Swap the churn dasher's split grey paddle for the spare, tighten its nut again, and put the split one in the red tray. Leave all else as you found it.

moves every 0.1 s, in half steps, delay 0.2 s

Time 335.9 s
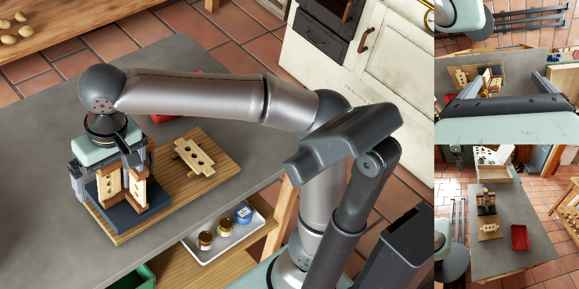C548 R472711412500600500422500438110e560668419

hold
B500496500
B500487500
B500475500
B501463500
B501453500
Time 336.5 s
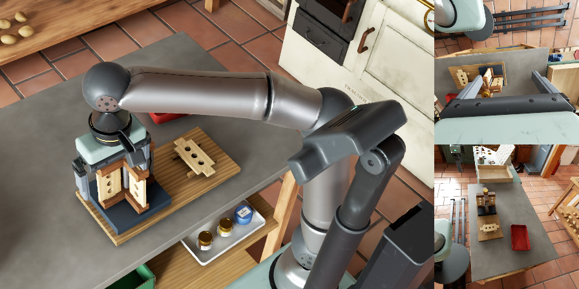C548 R474711414500600500422500438110e562668420

B500445500
B501440500
B501438500
B501439500
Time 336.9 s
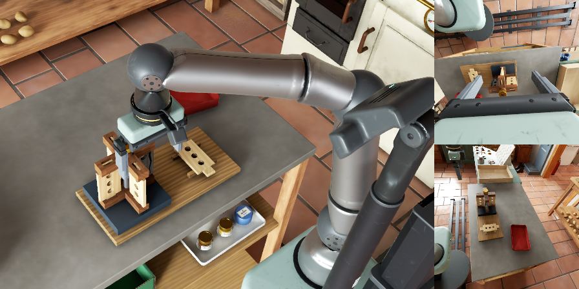C548 R494711430500600500422500438110e583668437

B501442500
B500448500
B501456500
B501466500
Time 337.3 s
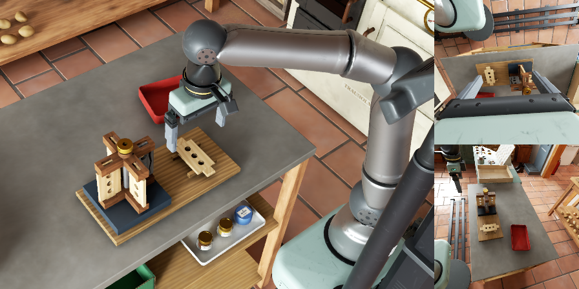C548 R512711445500600500422500438110e599668450

B500478500
B500490500
hold
hold
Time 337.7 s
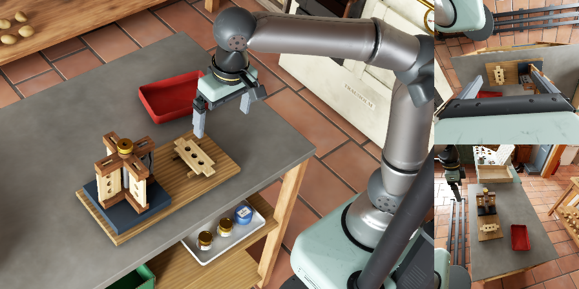C548 R523711454500600500422500438110e612668461

hold
hold
R477508501500512500500
R453516503500528500488
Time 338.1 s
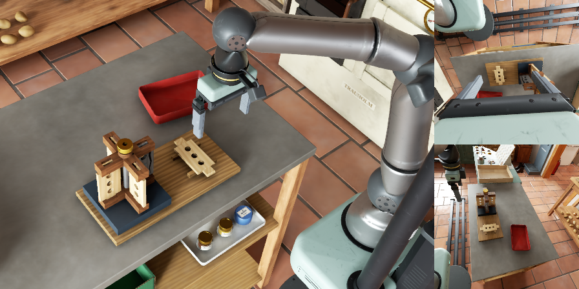C548 R522711454500600500422500438110e611668460

R434524506500548500500
R426526505500568500476
R423528505500580500500
R426528508500586500488
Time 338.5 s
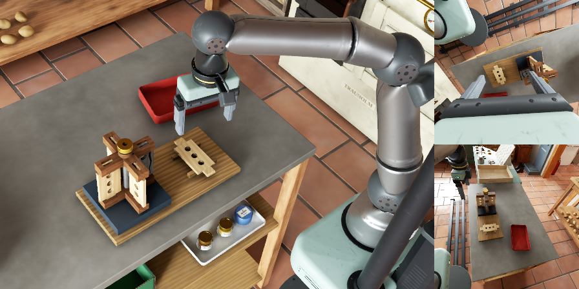C548 R509716455500600500405500469080e597672465

R430524507501590502500
R430526507501590502482
R431528509500588503500
R430532510498586501500
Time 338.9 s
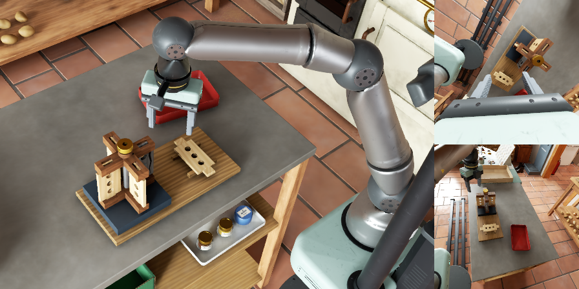C548 R493721456501600500407500536050e581680465

R430538510500580500500
R432544510501570502500
R447536508501548502500
R463526505500526500500
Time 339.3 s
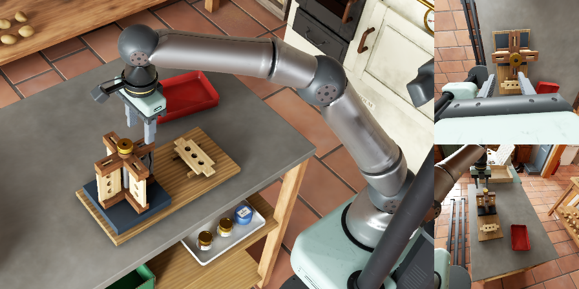C548 R478730458500600500444500583050e566690463

R481514503500510500500
hold
hold
hold
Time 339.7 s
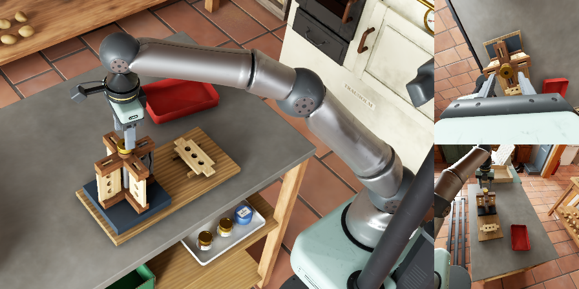C548 R473733459500600500455500589050e560695463

hold
hold
R500520500500502500500
R499540498
R497540500
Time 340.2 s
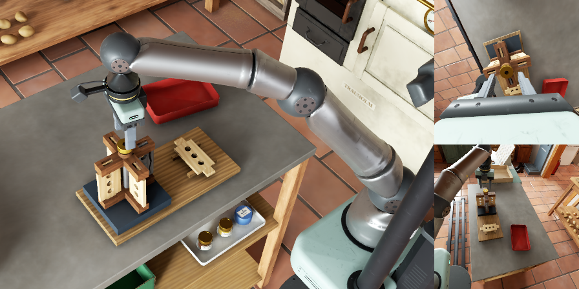C548 R473735459500600500455500589050e561695463

R498532501500500503500
R500518500
R502504499500500500500
hold
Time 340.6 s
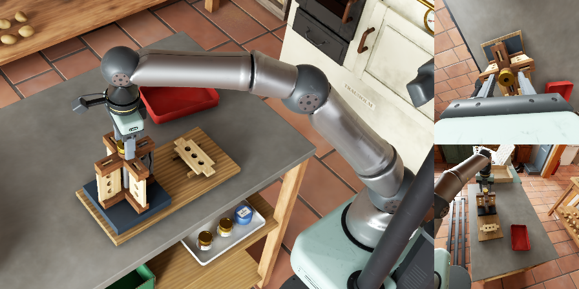C548 R472742459499600500455500589050e563693464

R500500500500500500470
hold
hold
hold
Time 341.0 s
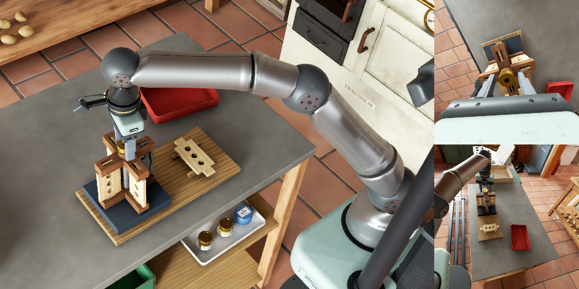C548 R472742459499600500455500589031e562693463

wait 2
R500500500500454500500
R500500500500406500500
R500500500500392500500
R500500500500392500500e497506521
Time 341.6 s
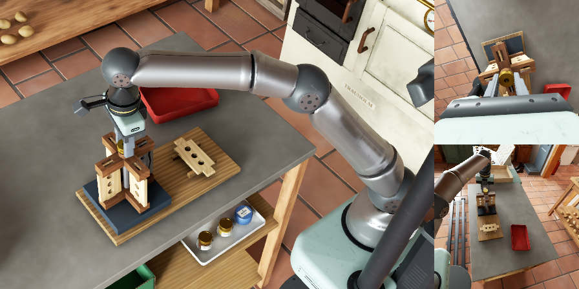C548 R472742459500600500434500576032e562694465

R498500501500392500500
R498500501500392500500
R500500500501392502500
R500500500501392502500
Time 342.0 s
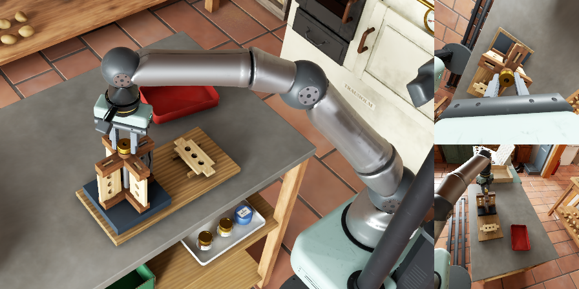C548 R472742459500600500400500502032e561695469

R500500500501390502500
R500500500500390500500
R500500500500392500500e496510520
R500500500500392500500
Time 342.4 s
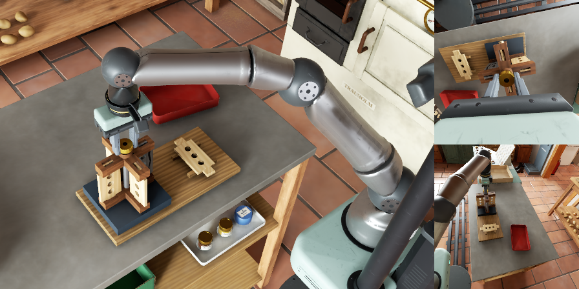C548 R472742459500600500424500435032e561695471

R500500500500392500500
R500500500500392500500
R500500500500392500500
R500500500500392500500
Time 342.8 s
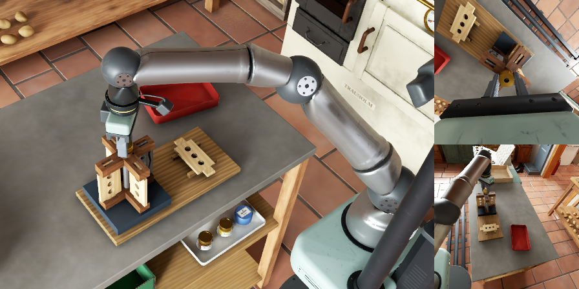C548 R472742459500600500508500400032e560698475

R500500500501390502500e494508518
R500500500501390502500
R498500501500392500500
R499500498500392500500
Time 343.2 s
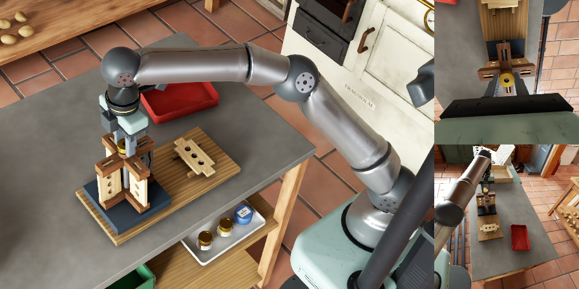C548 R472742459500600500580500440032e559700479

R500500500501392502500
R500500500501392502500
R500500500500390500500e493516516
R500500500500390500500
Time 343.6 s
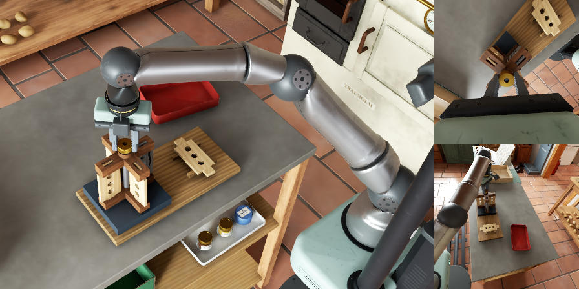C548 R472742459500600500598500518032e558702481

R500500500500392500500
R500500500500392500500
R500500500500392500500
R500500500500400500500
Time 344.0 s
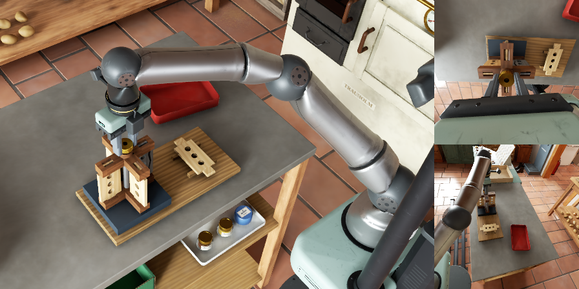C548 R472742459500600500552500586032e557705483

R500500500500438500500e494510508
R500500500500478500500
hold
hold
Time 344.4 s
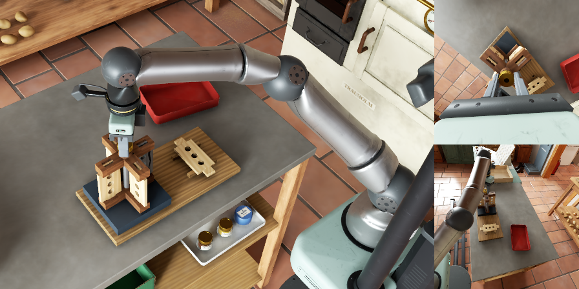C548 R472742459500600500496500600032e556706485

R500500500500500500510
hold
hold
hold
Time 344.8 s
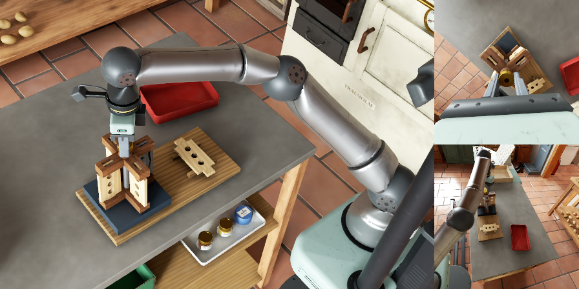C548 R472742459500600500495500600042e556706485

R500500500500508500500
R500500500500546500500
R500500500500586500500
R500500500500604500500
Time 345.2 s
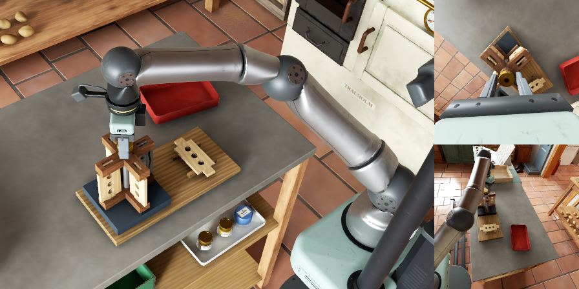C548 R472742459500600500502500600042e556706484

R500500500500606500500e505492493
R500500500500606500500
R500500500500608500500
R499500498500608500500
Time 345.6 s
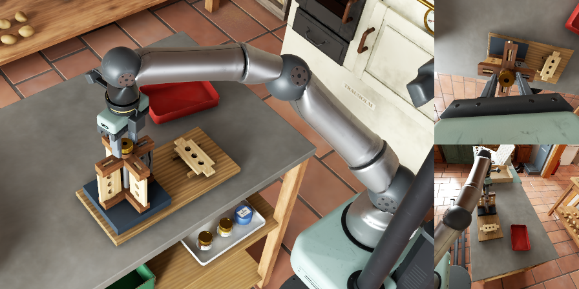C548 R472742459500600500572500569042e557703482

R500500500500606500500
R500500500500606500500
R500500500500606500500e504494492
R500500500498606501500
